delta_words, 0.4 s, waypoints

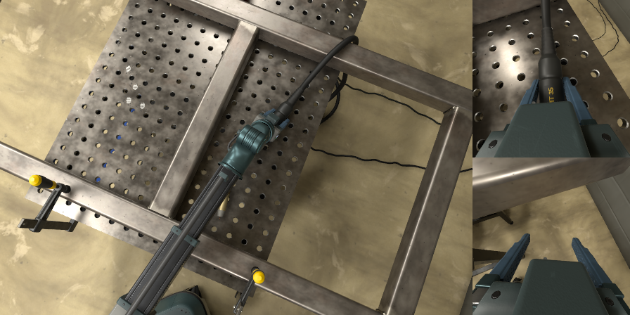R 207 1176 -304, 46 80 39, 65 0 -76, 80. L 138 1166 379, 41 75 51, 78 0 -62, 44. Camera 2110, 0 98 21, 100 0 0

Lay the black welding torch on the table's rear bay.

R down 1 near 1 tipaway 0 L left 1 down 2 near 2 tipnear 1 tipleft 1 open 36
